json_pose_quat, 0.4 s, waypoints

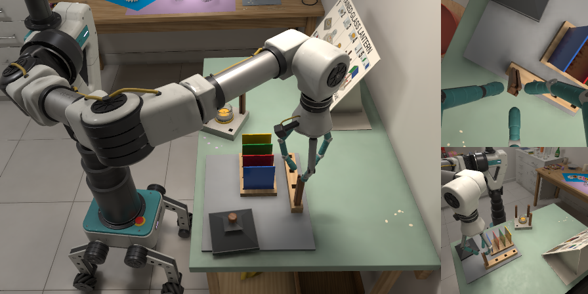R 671 -248 1018, 0 1 -100, -11 99 1, 31, tips 0 -22 200, 18 11 199, -19 11 200. Base. Camera 580 -836 1705, -12 68 -72, 99 12 -4
{"arm": {"position": [0.671, -0.248, 1.018], "rotation": [0.001, 0.057, -0.998, -0.003], "gripper": 0.031, "thumb": [0.000, -0.022, 0.200], "index": [0.018, 0.011, 0.199], "middle": [-0.019, 0.011, 0.200]}, "base": [0.000, 0.000, 0.000]}

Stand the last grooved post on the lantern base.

{"arm": {"position": [0.671, -0.248, 0.982], "rotation": [-0.001, 0.056, -0.998, -0.001], "gripper": 0.030}}
